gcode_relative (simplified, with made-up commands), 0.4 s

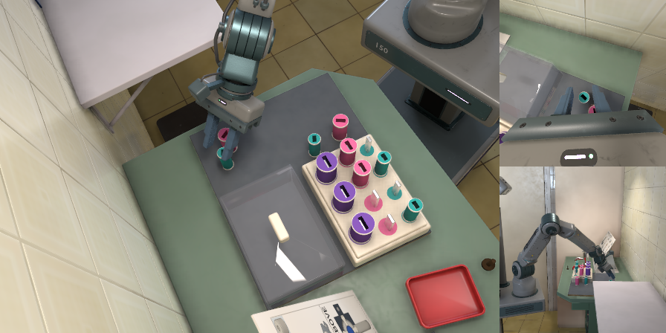R 618 -104 104, 57 6 -82, 11 -99 0, 35. Camera 781 285 874, -20 -37 -91, -70 70 -13

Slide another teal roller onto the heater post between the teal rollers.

G91 G1 X-0.1 Y-0.4 Z-21.1 A-0.1 B-0.5 C0.0 S34.7
